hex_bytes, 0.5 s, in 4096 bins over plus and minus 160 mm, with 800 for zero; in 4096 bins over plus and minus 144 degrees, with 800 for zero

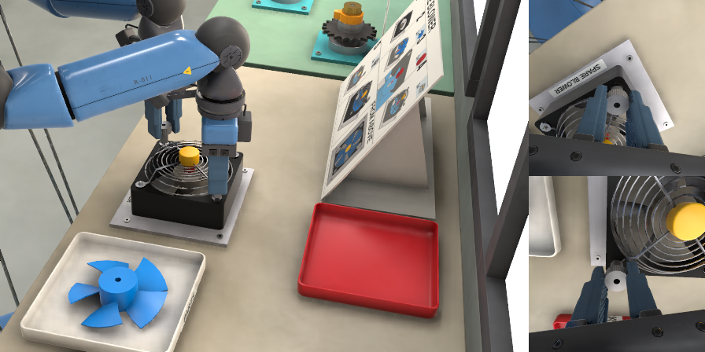R -30 651 896, 0 100 0, -5 0 100, 25. L -127 651 1039, 0 100 0, 79 0 61, 25. Base. Camera 746, 4 58 81, 100 -6 0

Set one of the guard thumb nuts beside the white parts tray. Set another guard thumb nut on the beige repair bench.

8008027F280080146BFEA8008017F27FF80246BFF6800800800
